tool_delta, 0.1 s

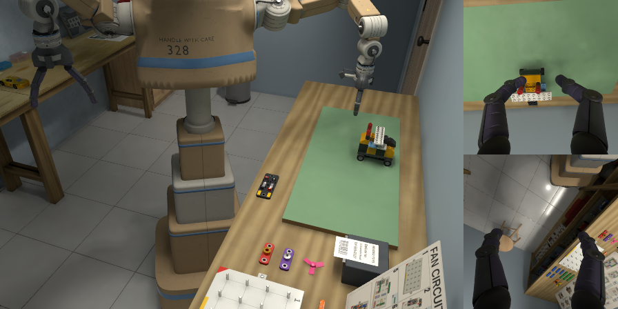R -433 457 910, 0 100 0, 99 0 16, 126, tips 0 -74 146, 0 74 147. L 474 691 1313, 0 100 1, 36 -1 93, 49, tips 0 33 146, 0 -32 147. Base. Camera 892, 0 57 82, 100 0 0

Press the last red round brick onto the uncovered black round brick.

R500500500500500500500 L547506498500501500501t500500500i500500500
